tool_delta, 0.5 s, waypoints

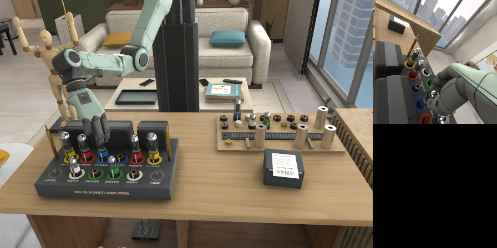R -314 545 803, -2 100 -3, 58 -1 -81, 21, tips 20 37 148, 31 77 150, 8 77 150, -13 52 67. Base. Camera 703, -2 53 85, 100 4 0

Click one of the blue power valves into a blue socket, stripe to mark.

R500501517500500500485t502533488i497483494m499483493r500500500 B500500500
